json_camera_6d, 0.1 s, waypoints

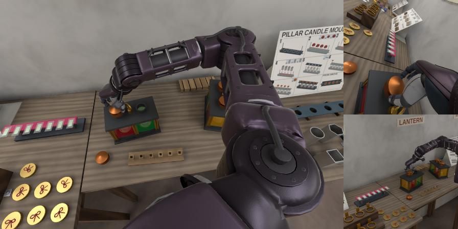R -195 -24 525, 0 57 82, -94 -28 19, 26, tips 15 12 104, 15 62 105, 6 38 53, -9 36 47, -18 35 43. Base. Head -40 55. Camera 578, 0 -57 -82
{"arm": {"position": [-0.195, -0.024, 0.525], "rotation": [-0.336, 0.775, -0.535, -0.942, -0.275, 0.193], "gripper": 0.026, "thumb": [0.015, 0.012, 0.104], "index": [0.015, 0.062, 0.105], "middle": [0.006, 0.038, 0.053], "ring": [-0.009, 0.036, 0.047], "little": [-0.018, 0.035, 0.043]}, "base": [0.000, 0.000, 0.000], "head": [-0.699, 0.964]}

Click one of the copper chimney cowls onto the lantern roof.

{"arm": {"position": [-0.196, -0.026, 0.526], "rotation": [-0.336, 0.800, -0.497, -0.942, -0.277, 0.190], "gripper": 0.010, "thumb": [0.018, 0.042, 0.096], "index": [0.017, 0.032, 0.094], "middle": [0.006, 0.038, 0.053], "ring": [-0.009, 0.036, 0.047], "little": [-0.018, 0.035, 0.043]}, "base": [0.000, 0.000, 0.000], "head": [-0.686, 0.963]}
